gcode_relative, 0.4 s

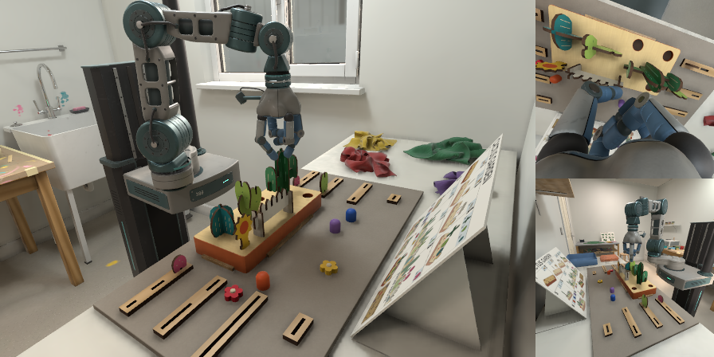R 450 43 212, 0 -1 -100, 42 91 -1, 17, tips 0 -18 157, -23 0 96, 0 17 158, 16 0 125. Base. Camera 936 -580 477, -60 70 -39, 77 63 -6

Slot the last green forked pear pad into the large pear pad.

G91 G1 X15.1 Y60.9 Z-5.6 A-0.1 B0.0 C-15.7 S16.7
